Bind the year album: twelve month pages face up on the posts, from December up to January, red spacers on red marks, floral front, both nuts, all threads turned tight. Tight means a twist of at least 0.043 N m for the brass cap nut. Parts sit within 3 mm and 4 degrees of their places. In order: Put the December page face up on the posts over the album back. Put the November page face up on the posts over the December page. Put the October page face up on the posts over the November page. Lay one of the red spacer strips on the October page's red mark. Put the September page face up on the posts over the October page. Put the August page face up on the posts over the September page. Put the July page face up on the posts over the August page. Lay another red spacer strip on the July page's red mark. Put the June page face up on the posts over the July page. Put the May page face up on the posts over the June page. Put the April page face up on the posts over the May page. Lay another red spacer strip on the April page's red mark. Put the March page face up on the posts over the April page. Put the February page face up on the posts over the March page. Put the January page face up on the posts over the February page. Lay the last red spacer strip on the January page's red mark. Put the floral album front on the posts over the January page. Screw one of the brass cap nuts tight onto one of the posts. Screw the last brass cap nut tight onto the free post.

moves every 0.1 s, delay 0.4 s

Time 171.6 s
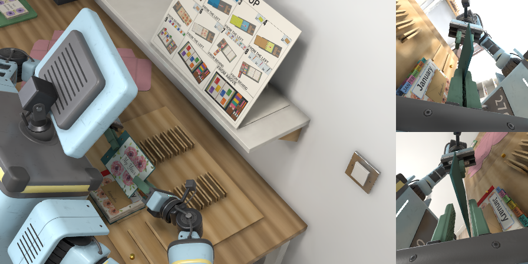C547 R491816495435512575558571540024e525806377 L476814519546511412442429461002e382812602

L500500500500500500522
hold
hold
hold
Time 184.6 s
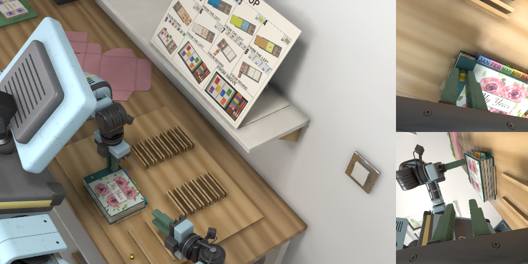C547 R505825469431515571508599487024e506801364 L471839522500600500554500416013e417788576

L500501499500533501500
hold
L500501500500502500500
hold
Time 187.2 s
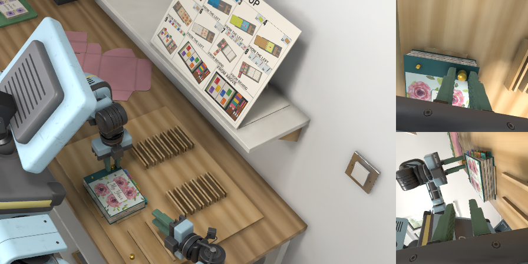C547 R505825469431515571508599487024e506801364 L471840521500600500573500569021e417789576

L500500500500445500500
L500500500500445499500
L500501500499445499500e500501500
L500500500499445499500
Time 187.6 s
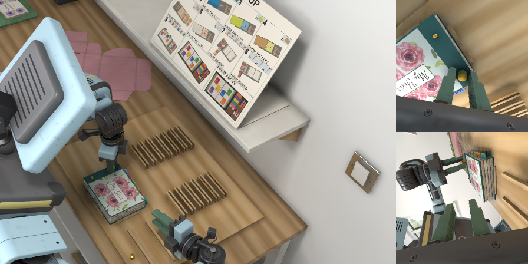C547 R505825469431515571509599487024e506801364 L471839521500600500499500600021e417789576

L500499500500445500500
L500499500500445500500e501499499
L500500500500445500500
L500500500500447499490
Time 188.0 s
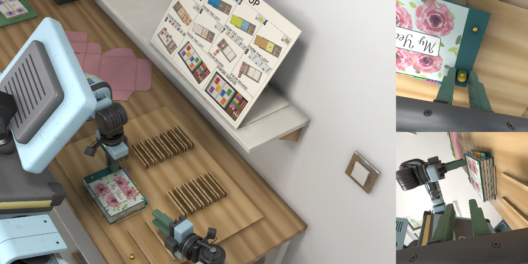C547 R505825469431515571508599487024e506802364 L471839521500600500426500568021e416790576

L500501500500463499500
L500501500500484500500
L500501500500515500500
L500501500500541500497e499497501
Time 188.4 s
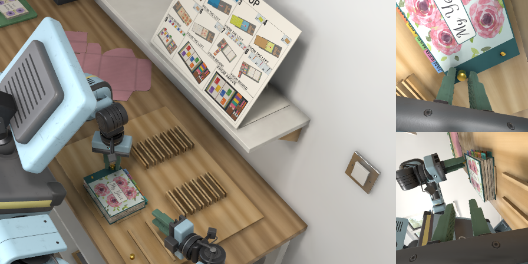C547 R505825469431515571508599487024e506801364 L471839521500600500400500493014e417790576

L500501500500553501500
L500501500500556501500
L500501500500556501500
L500501500500556500500e500497500
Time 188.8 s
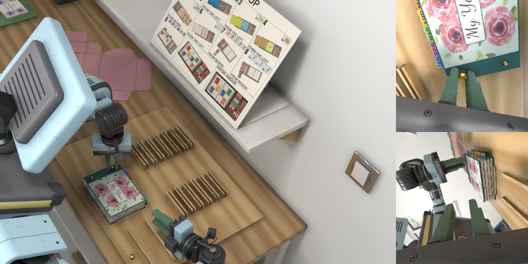C547 R505825469431515571508599487024e506801364 L471839521500600500400500508013e417790576

L500501500500556500500
L500501500500556501500
L500501500500556501500
L500501500500557500500e500498500
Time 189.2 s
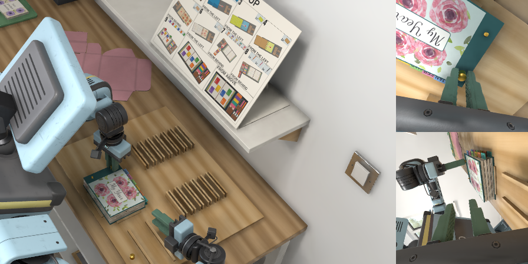C547 R505825469431515571509599487024e506801364 L471839521500600500438500579013e416789576

L500501500500556500500
L500501500500556500500
L500501499501556501500
L500501499501556501500e502497499
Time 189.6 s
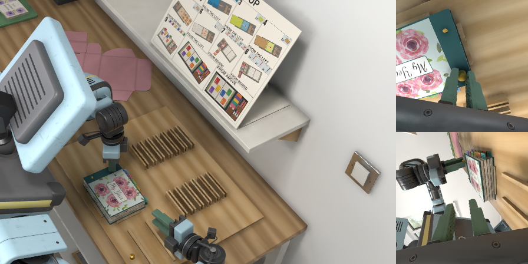C547 R505825469431515571508599487024e506801364 L471839522500600500517500598013e416789576

L500501499500556500500
L500501499499556500500
L500501499500556501500
L500501499500556501500e501498499
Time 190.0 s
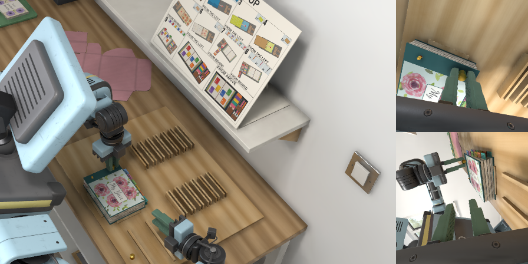C547 R505825469431515571508599487024e506801364 L471839522500600500584500554013e417788576

L500501499500556501500
L500501499500556500500
L500501499500556500500
L499501499500556501500e499498501
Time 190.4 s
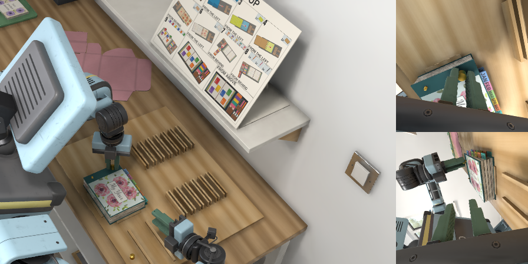C547 R505825469431515571509599487024e506801364 L471839522500600500597500474013e417788576

L499501499500556501500
L499501499500556501500
L499501500500557501500
L499501500500553501500e500498500
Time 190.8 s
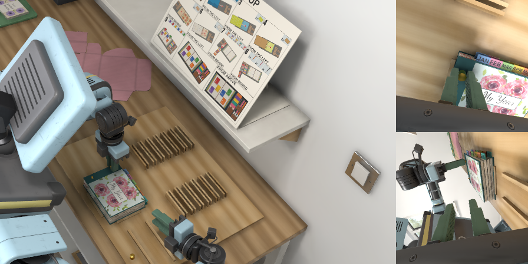C547 R505825469431515571508599487024e506801364 L471839522500600500546500411013e417788576

L499501500500533500500
L499501500500512500500
hold
hold
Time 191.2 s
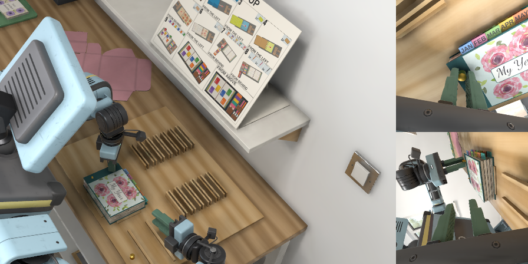C547 R505825469431515571508599487024e506801364 L471839521500600500466500406013e417788576

L500500500500500500500
hold
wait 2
L499500500500476500508
L499501500500453500500
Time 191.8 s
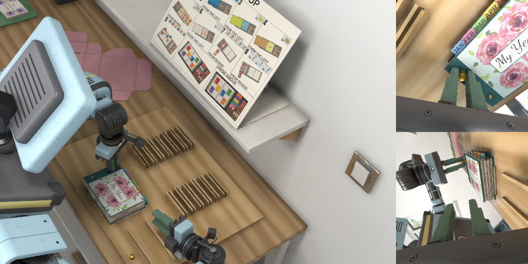C547 R505825469431515571508599487024e506801364 L471839521501600500456500410013e416787576

L500500500499445500500e500500500
L501500500499445500500
L500500500500445500500
L500500500500445500500e500500500
L500500500500445499500
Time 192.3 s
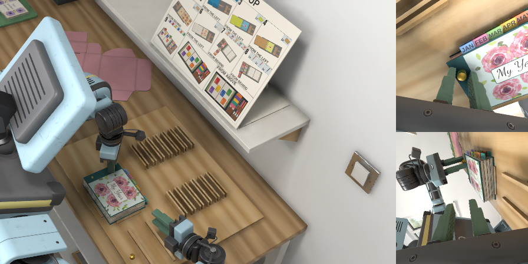C547 R505825469431515571508599487024e506801364 L471840521500600500508500400021e416788576

L500500500500445499500
L500500500500445500500e500500500
L500500501500445500500
L500500500500445500500
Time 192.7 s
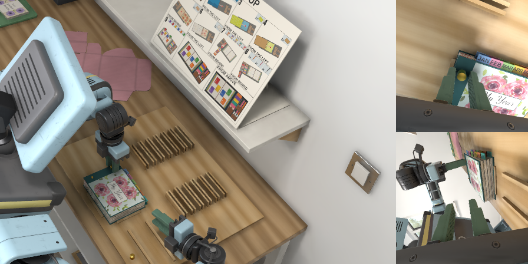C547 R505825469431515571509599487024e506801364 L471839521500600500579500438021e416788576

L500500500500445500500e500500500
L500499500500445500500
L500499500500445499500
L500500500500445499500e500501500
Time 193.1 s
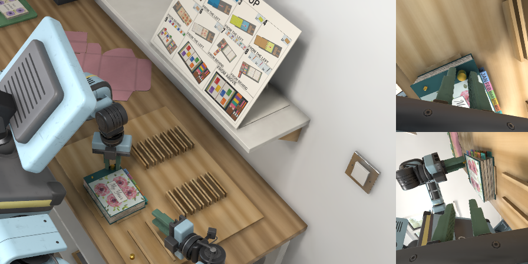C547 R505825469431515571508599487024e506801364 L471840522500600500599500515021e416789576

L500500500500445500500
L500500500499445500500
L500500500500445499500e500500500
L500500500500445499500
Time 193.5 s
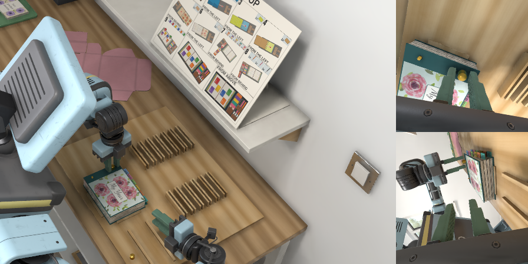C547 R505825469431515571508599487024e506801364 L471839522500600500556500583021e416789576

L500500499500445500500
L500500500499445500500e500500500
L500500500500445499500
L500500500500445499500
